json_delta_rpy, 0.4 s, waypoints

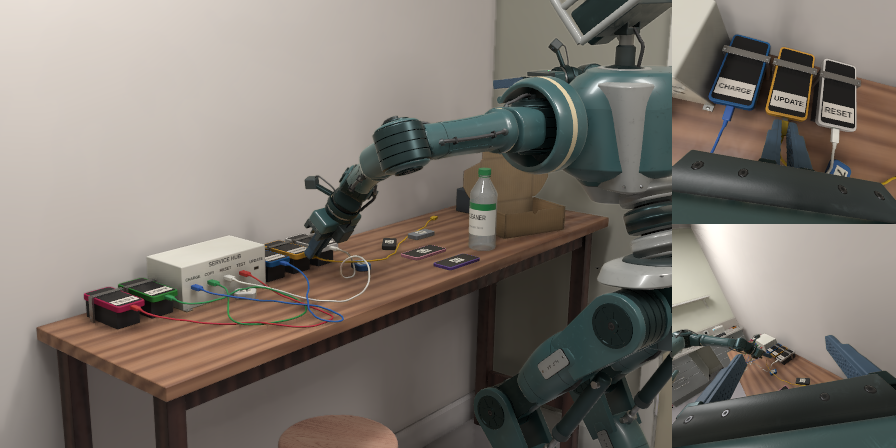R 409 -73 372, 38 92 -7, 92 -38 -5, 110. L 432 465 54, 60 12 -79, 21 -98 0, 9. Base. Camera -1134 1510 599, 79 -56 -25, -58 -82 0

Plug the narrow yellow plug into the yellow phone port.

{"right": {"position": {"x": 1.2, "y": 0.4, "z": -0.6}, "rotation": {"roll": 0.0, "pitch": 0.1, "yaw": 0.0}}, "left": {"position": {"x": 17.9, "y": 4.5, "z": 4.0}, "rotation": {"roll": 0.4, "pitch": -2.9, "yaw": -0.3}, "grip": 0.00}, "base": {"forward": 0.2, "left": 0.0, "turn_left": 0.0}}
